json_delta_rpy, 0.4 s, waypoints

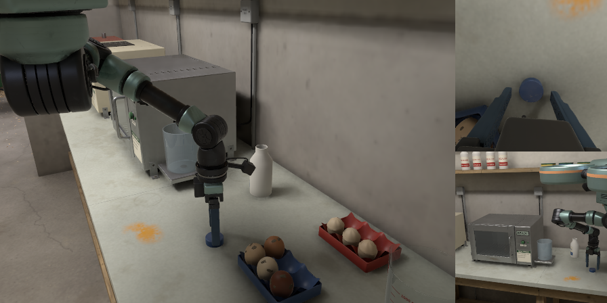R 332 -121 883, 0 0 -100, 91 41 0, 64. Camera -327 -373 1382, 87 29 -39, 30 -95 -2

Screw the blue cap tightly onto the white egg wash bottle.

{"arm": {"position": {"x": -0.2, "y": 0.4, "z": -17.7}, "rotation": {"roll": 0.6, "pitch": -0.1, "yaw": 0.1}, "grip": 0.70}}
